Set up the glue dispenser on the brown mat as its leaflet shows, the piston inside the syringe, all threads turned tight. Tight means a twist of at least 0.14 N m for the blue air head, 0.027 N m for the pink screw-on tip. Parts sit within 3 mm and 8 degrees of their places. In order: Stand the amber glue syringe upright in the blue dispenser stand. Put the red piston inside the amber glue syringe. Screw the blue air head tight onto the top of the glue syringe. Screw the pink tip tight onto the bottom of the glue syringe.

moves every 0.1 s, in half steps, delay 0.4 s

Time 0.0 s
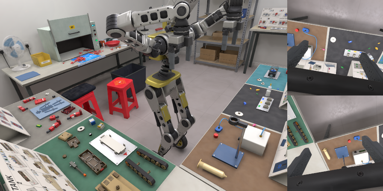C531 R536573436500600500571500571110e468531456 L606571478500600500571500570110e633529544

hold
B500500498
B500500492
B500500484
B500500475
L499500498 B500500467
R497500500 B500500459
B500500452
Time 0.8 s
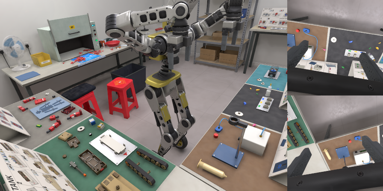C531 R534573436500600500572500569110e467531457 L605571477500600500572500569110e632529543

B500500445
B500500439
B500500434
L497500500 B500500429
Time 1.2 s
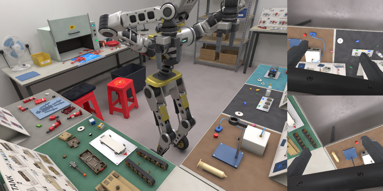C531 R522573437500600500579500561110e458531464 L597571470500600500579500561110e631529534

B500500425
R498500501 B500500422
B500500419
B500500417
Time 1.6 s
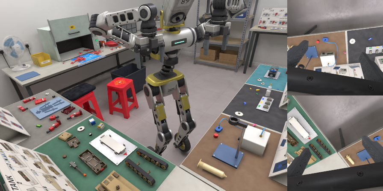C531 R501573442500600500589500546110e444532479 L580571461500600500589500545110e626529518

B500500416
B500500416
B500500417
B500500419
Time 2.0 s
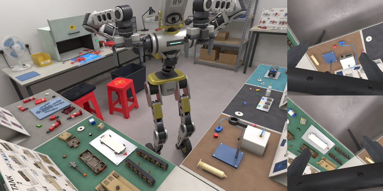C531 R475573454500600500597500523110e429532503 L557571453500600500597500523110e616529498

B500500422
B500500425
B500500429
B500500433
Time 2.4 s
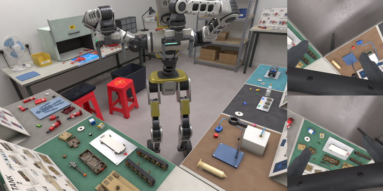C531 R453573473500600500600500498110e420532532 L532571452500600500600500498110e600529481

B500500439
L502500499 B500500445
R502500499 B500500452
B500500459
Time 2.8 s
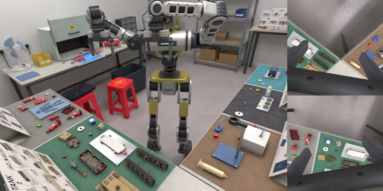C531 R437573493500600500597500476110e419532559 L510571455500600500597500476110e582529468

B500500467
B500500475
R500500497 L502500499 B500500483
B500500492
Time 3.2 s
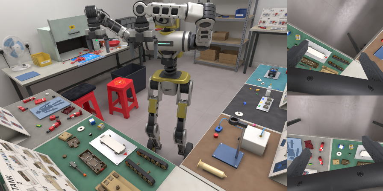C531 R429573510500600500592500461110e421532579 L495571461500600500592500461110e567529462

L502500499 B503500498
B512500500
B524500500
B537500500
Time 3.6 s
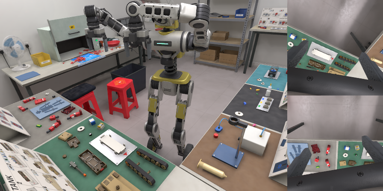C531 R427573517500600500589500455110e424532588 L489571464500600500589500455110e560529460

B547500499
B555500499
B560500499
B564500499
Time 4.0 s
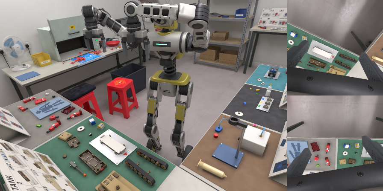C531 R424573511500600500589500455110e422531584 L486571458500600500589500455110e558529455

B566500499
B565500499
B561500500
B555500500
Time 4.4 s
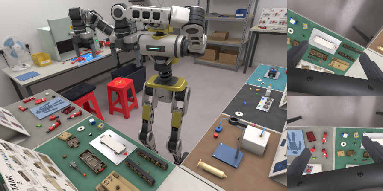C531 R413573490500600500589500455110e412531564 L475571436500600500589500455110e547529435

B547500500
B538500499
B527500499
B515500500
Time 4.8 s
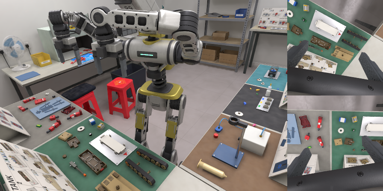C531 R400574465500600500589500455110e399531539 L462571412500600500589500454110e535529410

B504500502
B499500506
B499500514
B500500522
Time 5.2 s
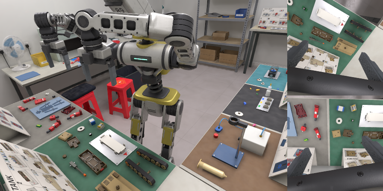C531 R393574452500600500589500454110e392531524 L455571398500600500589500454110e527529395

B501500530
R502500499 L502500499 B501500537
L503500500 B501500545
B500500551
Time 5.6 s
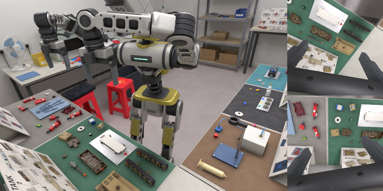C531 R394573449500600500590500457110e390531521 L458571398500600500590500457110e528529395

R500500497 B500500557
B500500563
B500500568
L502500499 B500500572
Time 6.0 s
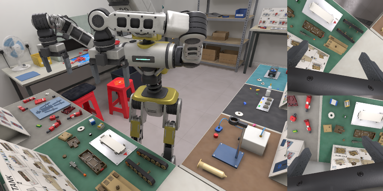C531 R400573436500600500595500468110e387531508 L469571392500600500595500468110e538529397

B500500576
B500500580
B500500582
B500500583
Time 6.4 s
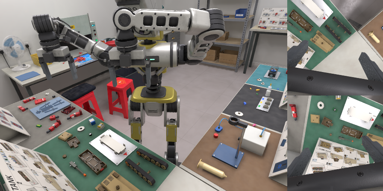C531 R411574417500600500599500487110e386531486 L488571387500600500599500487110e554529405

B500500584
B500500584
B500500583
B500500582
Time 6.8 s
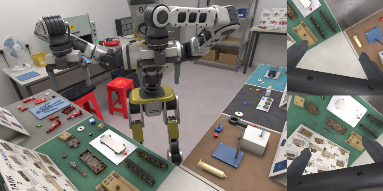C531 R431573396500600500599500511110e389531458 L512571386500600500599500511110e572529419

B500500580
B500500577
B500500573
B500500568
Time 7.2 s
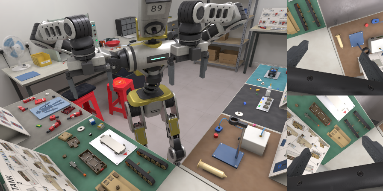C531 R456573381500600500594500535110e400531430 L537571391500600500594500535110e587529438

B500500563
B500500558
B500500552
B500500545
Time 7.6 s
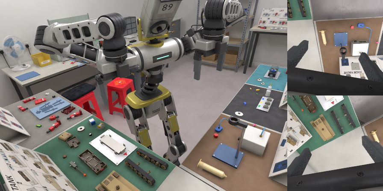C531 R481573373500600500583500556110e416531408 L558571401500600500583500555110e596529458

B500500538
R498500501 B500500531
L499500498 B500500523
B500500515
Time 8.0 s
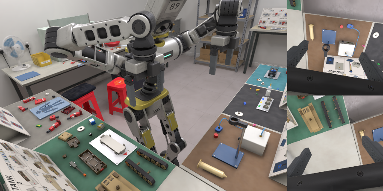C531 R500573370500600500573500569110e431531393 L571571411500600500573500569110e599529475

R497500500 B500500508
L499500498
R499500498
hold
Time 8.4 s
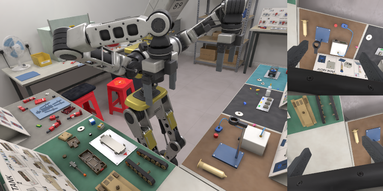C531 R510573371500600500567500575110e440531387 L577571417500600500567500574110e600529484

hold
hold
R497518500503502500460 L507510502503484500460
R494542500507506499460 L515522506504466499460
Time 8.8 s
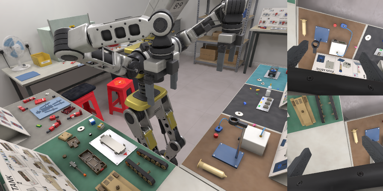C531 R511573371500600500566500575110e441531386 L578571418500600500566500575110e600529485

R495574497512514490471 L528540508506440500460
R497594497517522480500 L536550512507424499460
R504586499515520477500 L532546510507432499468
R510564502510516481500 L522534508507448499500e504502505
R513550502507514484500 L519528507506456500500e501500504
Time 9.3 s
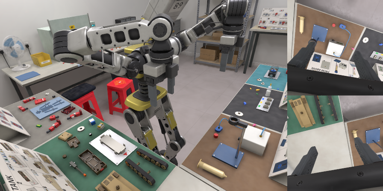C531 R510578370500600502567498574070e441534385 L579573418500600502557499582070e600529485

R513548502507514484500 L519526507504458499500
R519560505507516481500 L522532508504450499500
R539582509509518477500 L532546510507428499500
R558600514511520473500 L542558512510410499500
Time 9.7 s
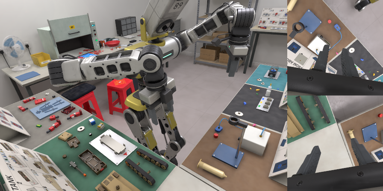C531 R511595370516598512575481563066e433553380 L586583420498600507512493599026e603531487

R569600517511520470500 L544564512511402501500e515514506
R572592518507516474500e515592527 L542562512510404499500e512512505
R567580517494504492500e537560503 L536556512509414498500e512512505
R563574515481494508500e561544483 L535552510507422499500e512514505
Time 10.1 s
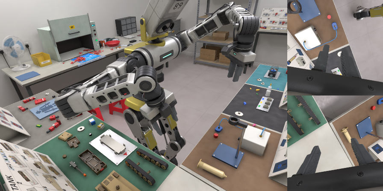C531 R516608371532594514578465552066e433583377 L591590422496599510471489595026e604533488

R559568511463482518500e582542476 L537552510508418501500
R556566508448470525500e595548480 L540558511510408499500e523534509
R548552504443462522500 L543562511512402498500e529542512
R538536502446462517500 L546564511512402498500e530544517
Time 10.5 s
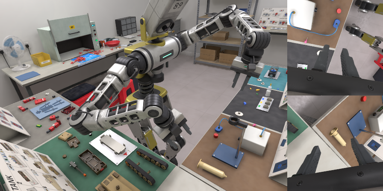C531 R531629375547587514577452543066e438603381 L600603424488599512417484554026e607536489

R523522499462472511500 L545564509510402499500e531550521
R512510498478486505500 L543564508510402499500e527548519
R503504497491494502500 L545564509512400498500e524548519
L545564509512400498500e521546519
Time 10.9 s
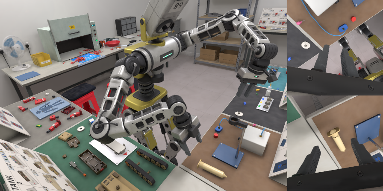C531 R543642377533594491571482569066e456613377 L608616427481598509402482490026e612542491

L545564509510402499500e517542517
R500502500 L547564510510402499500e514542514
L547562510512400498500e510536512
L547562510512402498500e509540511
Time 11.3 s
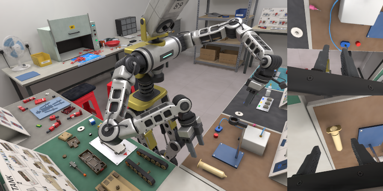C531 R546645377530593477561500580066e462614377 L618630429478597502435486425026e618553495

L542558509510412499500e506538508
L535548507507426499500
L525532505506450498500
L513516502504474499500
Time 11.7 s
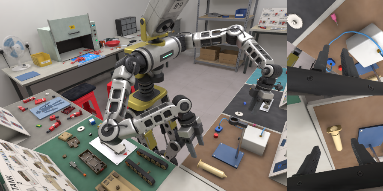C531 R546646377530593477560500580066e461614377 L628644431480598494502494400026e621562498

L504506502502490499500e503512503
L500502500500496500500
hold
hold
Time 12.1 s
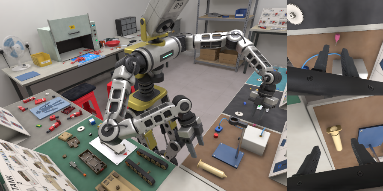C531 R546646377530593477561500580066e461615377 L636654432485598490553500415026e622568498

R503518497
R506540495
R510560494
R512568493
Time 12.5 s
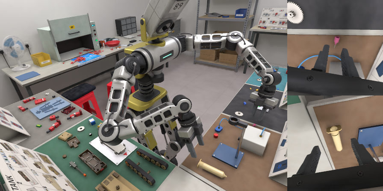C531 R546646377530593477560500580066e462615377 L636655432486598490558500418026e622569499

R509564492
R506552495
R503536497
R502522499
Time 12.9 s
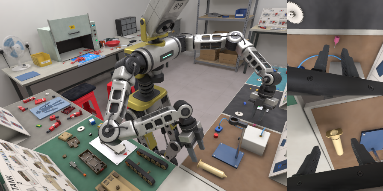C531 R548653376530593477561500580066e461617378 L636655432486598490558500418026e622569499

hold
R500502500
R500500500500500500460
R500500500500500500460
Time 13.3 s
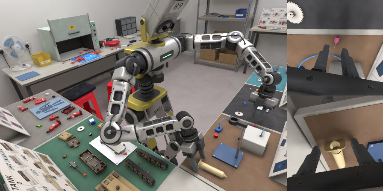C531 R549665375530593478561500580066e461619381 L636655432486598490558500418026e622569499

R500500500500500500460
hold
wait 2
R500500500500500500460
R500500500500500500490
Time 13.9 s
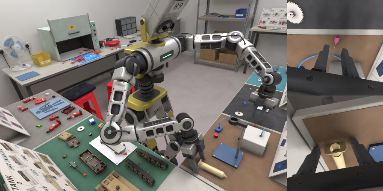C531 R549666375530593477560500580066e461620381 L636655432486598490558500418026e622569499

R500500500500500500490
R500500500500500500490
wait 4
R500480500
R500456500502502499500
R507424502509514492500e506490492
R514404507520528483500e510492494
R523404515534544472500e507500499
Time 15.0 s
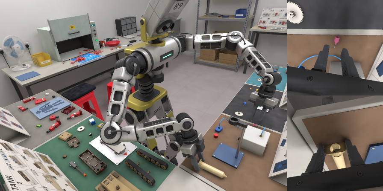C531 R549666375530593478560500580043e461620381 L636655432486598490558500418026e622569499

R529418515544558463500e504512507
R533426517552564459500e503524519
R534426516550564457500e507528523
R533424514549564459500e512532527
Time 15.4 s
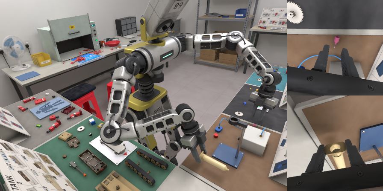C531 R551651375533592481568490573043e462618379 L636655432486598490558500418026e622569499

R532426513549566459500e521538532 L501500502
R532426510550566457500e531542537
R532424510550566457500e542542540
R533426509550564457500e556540545
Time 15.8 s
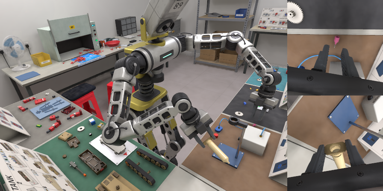C531 R557634379554584493582449526043e464622382 L636655432486598490558500418026e622569499

R533428509550564457500e569538551
R533430509550566460500
R533432509549564462500
R529444510540552466500e568508531
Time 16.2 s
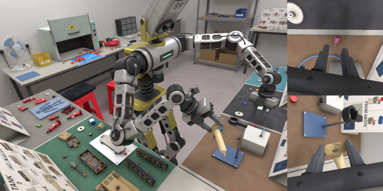C531 R564618381574567490560428466043e470630390 L636655433486598490558500418026e622569499

R522460508531540474500e534490497
R521466506526534478500e499458433
R521466506524532479500e475414377
R521470506526532478500e478376362
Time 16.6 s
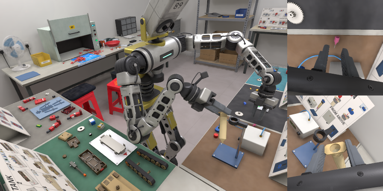C531 R571603383583549473512438422043e487637400 L636655433486598490558500418026e622569499

R521472506529534478500e497362385
R519472505529534478500e522372421 L500500500
R519470505530536477500e542392454
R524468506533542474500e566410479
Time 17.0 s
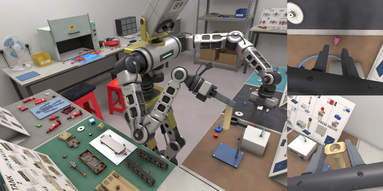C531 R576594385582541459479456413043e490628388 L636655433486598490558500418026e622569499

R522474508532540476500e567430496
R514496507518524485500e536460499
R504512502508508494500e506482498
R500512500e496494498
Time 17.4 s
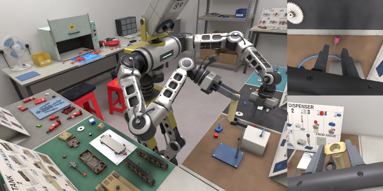C531 R580588386576537447451481415043e494601370 L636655433486598490558500418026e622569499

R500504500
hold
hold
R499514498e493490495
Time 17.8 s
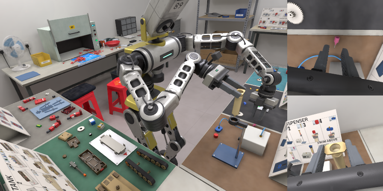C531 R583586387570537438434500425043e502591369 L636655432486598490558500418026e622569499

R502528499498498501500e485476489
R502542499e484460487
R500552500e486448486
R500566503e495426488
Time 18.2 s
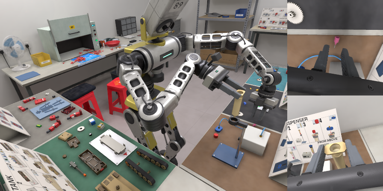C531 R583587387570537439434500425043e501591369 L636655433486598490558500418026e622569499

R500576503e512406495
R500578500e529398510
R500574500e546406524
R499556498e543432526
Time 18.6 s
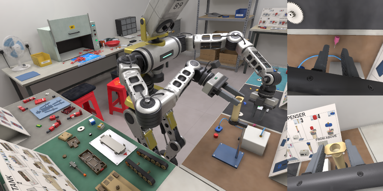C531 R584595387570537439435499424043e498584366 L636655432486598490558500418026e622569499

R499534498e531458521
R497528500e519480513
R499518498e513488510
R500506500e512492508
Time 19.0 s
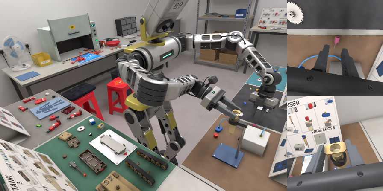C531 R584611387571536439435499424043e504564368 L636655433486598490558500418026e622569499

R500502500
hold
hold
R500502500500502500517
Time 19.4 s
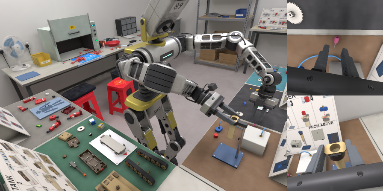C531 R584617387570537439435499424043e509557371 L636655432486598490558500418026e622569499

hold
R500502500
hold
R498500501
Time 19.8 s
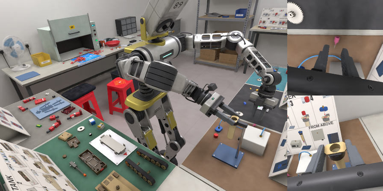C531 R584617387570537439435499424043e510557371 L636655433486598490558500418026e622569499

R489494509
R476486521501498502482
R466482537500494506500
R462484548499488511500e495474504
R476508552499470527500e487466506
